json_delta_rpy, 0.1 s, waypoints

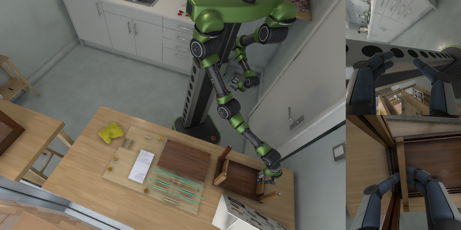R 750 -16 914, 17 -20 -97, -64 -76 4, 5, tips 0 -12 145, 12 11 146, -12 11 146. L -12 189 952, -84 -21 -50, 42 33 -84, 41, tips 0 30 146, 12 -29 146, -12 -29 147. Base. Camera 787 -696 2038, -50 24 -83, 34 94 6

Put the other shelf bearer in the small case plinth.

{"right": {"position": {"x": 0.1, "y": 0.4, "z": -0.2}, "grip": 0.00, "thumb": {"thumb_x": 0.0, "thumb_y": 1.0, "thumb_z": 0.0}, "index": {"index_x": 0.0, "index_y": -1.0, "index_z": 0.0}, "middle": {"middle_x": 0.0, "middle_y": -2.0, "middle_z": 0.0}}, "left": {"position": {"x": 0.1, "y": -0.4, "z": 0.1}, "rotation": {"roll": -0.2, "pitch": -0.3, "yaw": -0.3}, "grip": 0.32, "thumb": {"thumb_x": 0.0, "thumb_y": -0.3, "thumb_z": 0.0}, "index": {"index_x": 0.0, "index_y": -0.1, "index_z": -0.1}, "middle": {"middle_x": 0.0, "middle_y": 0.3, "middle_z": -0.1}}, "base": {"forward": -0.4, "left": -0.5, "turn_left": 0.0}}
